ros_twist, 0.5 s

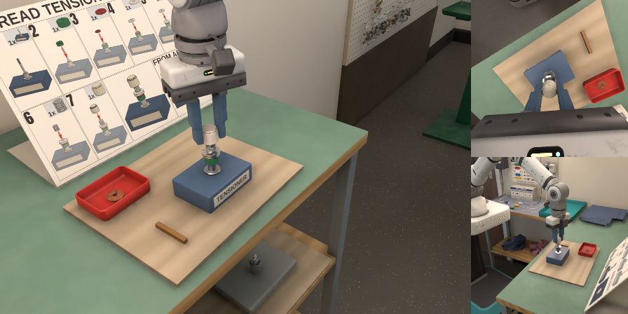R 700 0 118, 0 0 -100, 21 98 0, 26. Camera 235 309 457, 65 -50 -57, -63 -78 -4

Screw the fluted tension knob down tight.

twist: {linear: {x: 0.000, y: 0.000, z: 0.000}, angular: {x: 0.00, y: 0.00, z: -1.23}}
gripper: {position: 0.020}
